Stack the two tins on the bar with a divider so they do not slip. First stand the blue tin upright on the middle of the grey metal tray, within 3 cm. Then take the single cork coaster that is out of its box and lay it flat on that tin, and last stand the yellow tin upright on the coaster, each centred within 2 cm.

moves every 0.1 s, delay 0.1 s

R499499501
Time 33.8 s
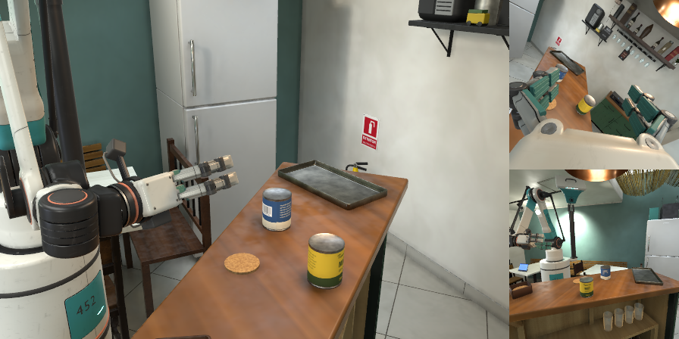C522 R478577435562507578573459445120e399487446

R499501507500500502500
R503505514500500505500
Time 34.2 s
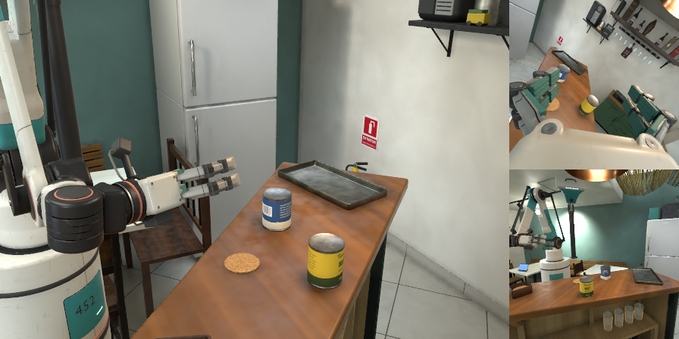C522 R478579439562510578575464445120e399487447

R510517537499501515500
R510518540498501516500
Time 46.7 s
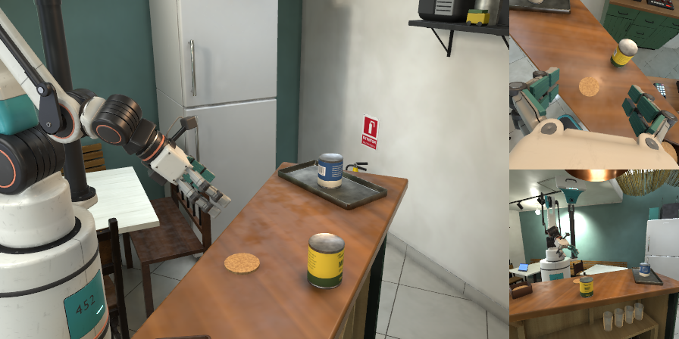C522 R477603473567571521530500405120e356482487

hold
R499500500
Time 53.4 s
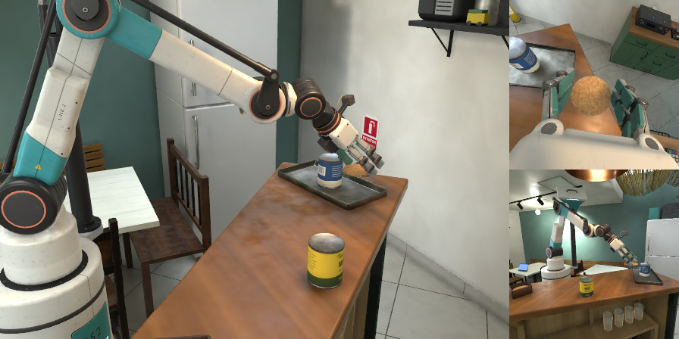C522 R566605530561571535550500413078e419511486

R496502551501494499500
R494502550501494500500
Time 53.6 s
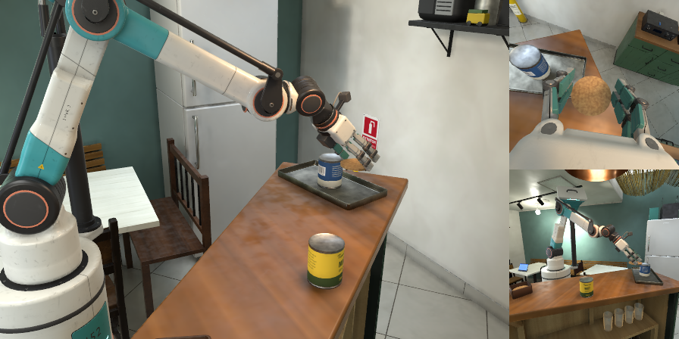C522 R566605541560571538554500416078e421512489

R493502550500494500500
R491503550500494500500
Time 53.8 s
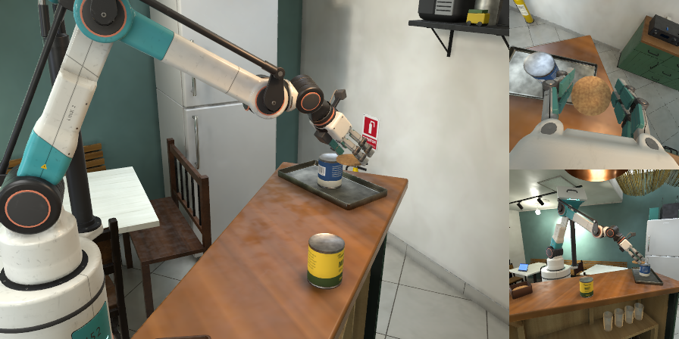C522 R565606553558571540557500418078e423513493

R489504550501494500500
R489504547501494499500
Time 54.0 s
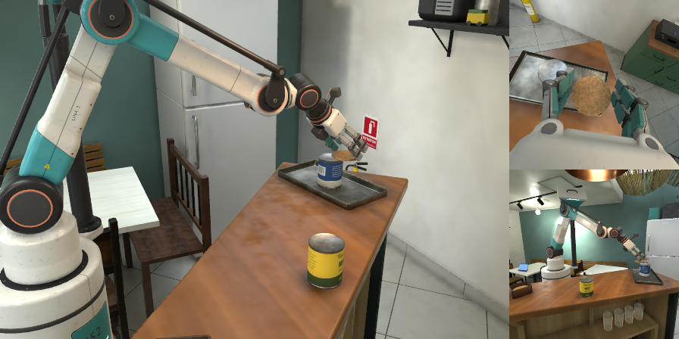C522 R563608564556571543561500421078e425515496

R489504542501494499500
R490504536501495500500
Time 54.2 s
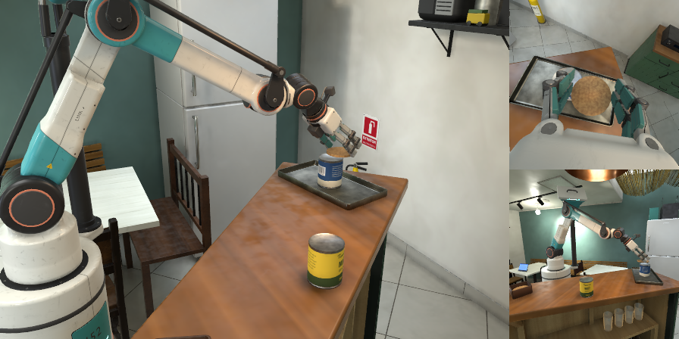C522 R561609575554571545564500423078e426516500

R491503528500496500500
R492502522500497500500
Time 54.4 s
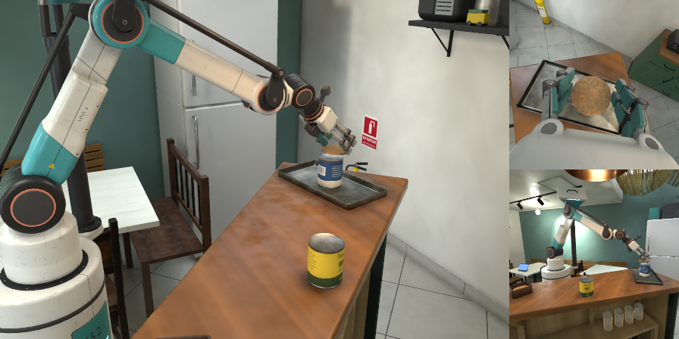C522 R559610583553570547567500426078e427518503

R494500514
R495499508
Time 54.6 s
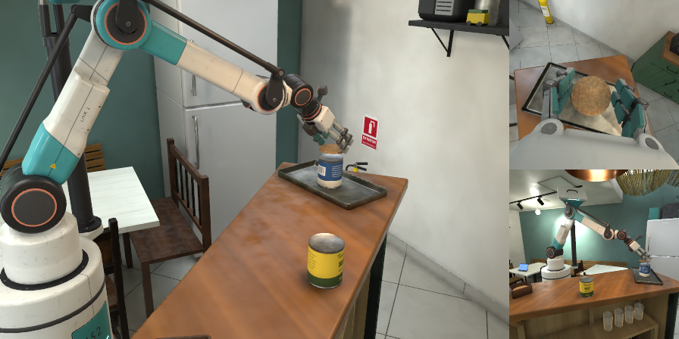C522 R558611587552571548568500427078e428518505

R497499503500499500500
hold
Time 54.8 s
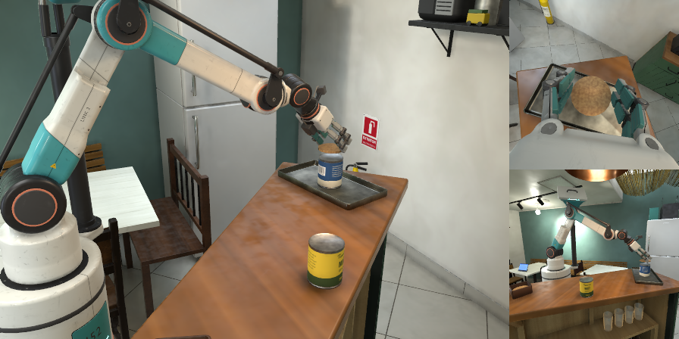C522 R557611589552571548568500427078e428519506

hold
R498498499
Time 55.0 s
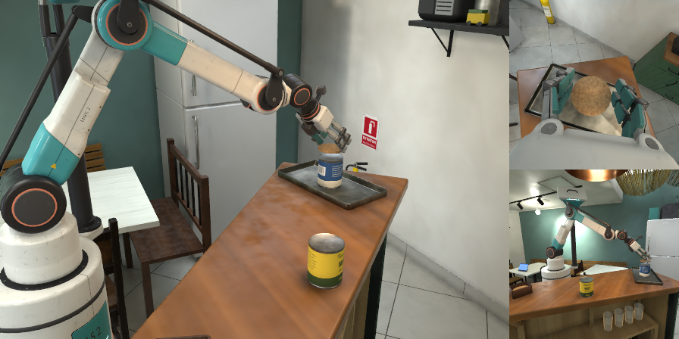C522 R557611589551571549569500427078e428519506

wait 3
R498497499
hold
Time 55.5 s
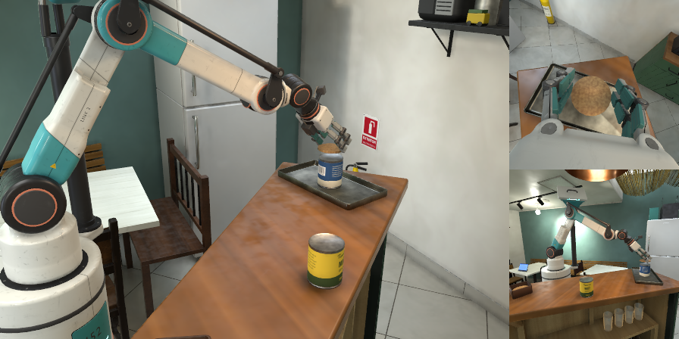C522 R557611589551571549569500427078e428519506

hold
hold
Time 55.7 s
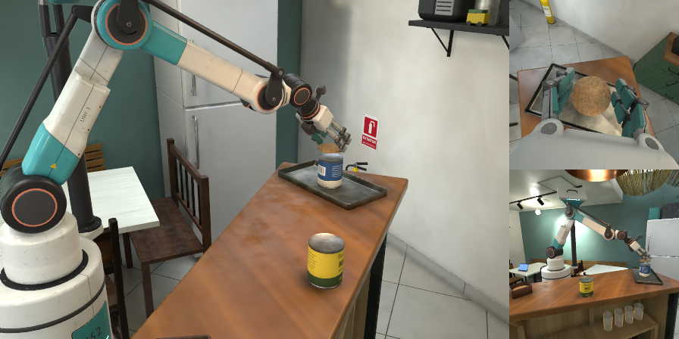C522 R557611589551571549569500427078e428519506

R498504499
R498510499
